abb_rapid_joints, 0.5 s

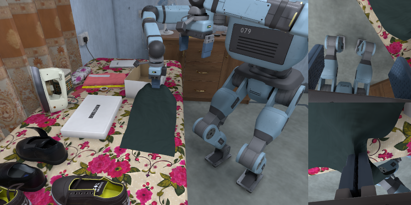R joints 90 39 -103 98 88 -78 109, 607 -213 921, 0 0 -100, -77 -64 0, 3. L joints 98 13 -83 84 -83 100 -108, 600 -8 1139, 0 0 -100, 0 -100 0, 94. Torso joints 266. Camera 1152 438 1349, -54 -66 -53, -77 63 0
T_ROB_R: MoveAbsJ [90.4,39.5,-102.6,98.2,88.2,-77.6,109.0], vmax, fine, tool0;
T_ROB_R: g_MoveTo 2.6;
T_ROB_L: MoveAbsJ [98.1,13.1,-82.9,84.0,-83.0,99.6,-107.9], vmax, fine, tool0;
T_ROB_L: g_MoveTo 94.0;
Set_torso [266.5];

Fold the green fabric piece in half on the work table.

T_ROB_R: MoveAbsJ [91.9,42.0,-101.8,101.2,89.2,-79.4,109.3], vmax, fine, tool0;
T_ROB_R: g_MoveTo 3.7;
T_ROB_L: MoveAbsJ [98.1,13.0,-82.9,84.1,-83.1,99.5,-107.8], vmax, fine, tool0;
